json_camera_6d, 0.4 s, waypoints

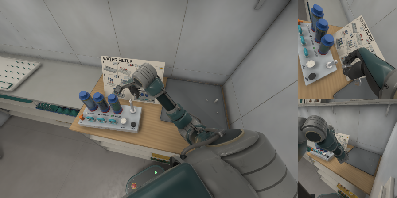R -71 -24 628, 6 62 78, -52 -65 55, 14, tips 15 32 124, 24 59 125, 6 63 126, -10 43 56, -22 42 51. Base. Head -27 56. Camera 739, 0 -56 -83
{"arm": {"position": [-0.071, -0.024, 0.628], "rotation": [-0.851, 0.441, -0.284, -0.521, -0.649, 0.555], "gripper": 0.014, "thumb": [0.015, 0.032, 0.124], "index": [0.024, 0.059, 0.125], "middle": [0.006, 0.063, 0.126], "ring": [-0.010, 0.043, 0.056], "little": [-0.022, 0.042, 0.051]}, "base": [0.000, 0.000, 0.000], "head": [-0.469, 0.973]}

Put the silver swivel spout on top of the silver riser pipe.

{"arm": {"position": [-0.105, -0.013, 0.625], "rotation": [-0.855, 0.435, -0.283, -0.515, -0.648, 0.561], "gripper": 0.000, "thumb": [0.015, 0.041, 0.122], "index": [0.023, 0.055, 0.124], "middle": [0.005, 0.055, 0.123], "ring": [-0.011, 0.043, 0.056], "little": [-0.021, 0.041, 0.051]}, "base": [0.000, 0.000, 0.000], "head": [-0.468, 0.972]}
